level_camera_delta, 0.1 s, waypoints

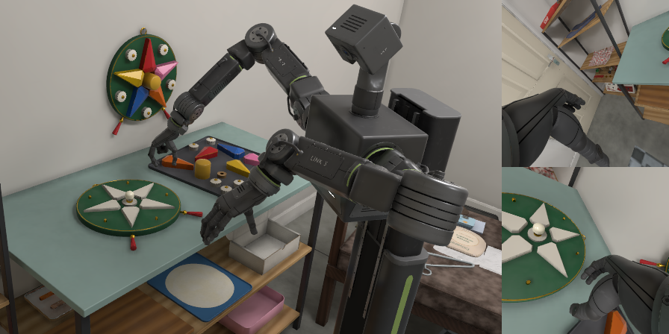R -193 741 1487, 18 98 -3, -98 18 10, 42, tips 13 12 104, 20 67 105, 6 66 105, -8 34 55, -18 33 49. L 18 573 870, 0 100 0, 95 0 30, 81, tips 13 10 103, 18 -89 104, 3 -90 105, -11 -90 102, -24 -88 86. Base. Camera 831, 5 44 90, 99 -10 0

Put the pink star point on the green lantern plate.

R530500541500515494502t500500500i500501500m499501500r500500500l500500500 L500500499500500500500 B500500501
